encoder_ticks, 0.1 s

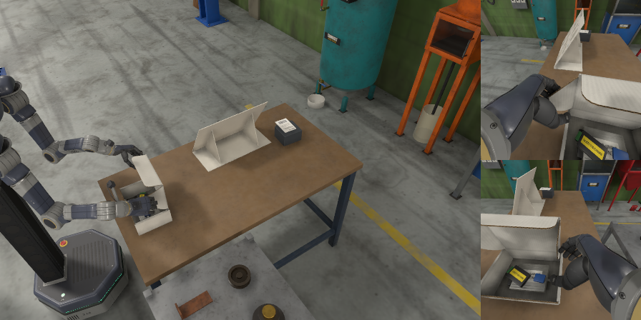R joints 42 31 -6 79 49 -89 -13, 525 -339 986, 3 58 -82, 100 -5 0, 51, tips 15 15 125, 21 84 125, 4 79 125, -12 79 122, -28 81 110. L joints -43 25 2 87 -34 -75 91, 538 -69 983, 37 -44 -82, -76 -64 0, 39, tips 15 -20 124, 21 -74 125, 4 -74 125, -13 -74 121, -27 -77 110. Torso joints 672. Base. Camera 640 -1421 2186, 21 69 -69, 94 -33 -4
2531,2401,1976,2952,2606,1033,1906,51,15,15,125,21,84,125,4,79,125,-12,79,122,-28,81,110,1558,2337,2074,3038,1665,1194,3078,39,15,-20,124,21,-74,125,4,-74,125,-13,-74,121,-27,-77,110,672,0,0,2048

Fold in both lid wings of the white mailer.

2544,2530,1975,2768,2644,995,1792,53,15,14,125,21,84,125,4,79,125,-12,80,122,-28,81,110,1584,2294,2077,3106,1738,1220,2973,40,15,-20,124,21,-74,126,4,-74,125,-12,-75,121,-27,-77,110,672,0,0,2048
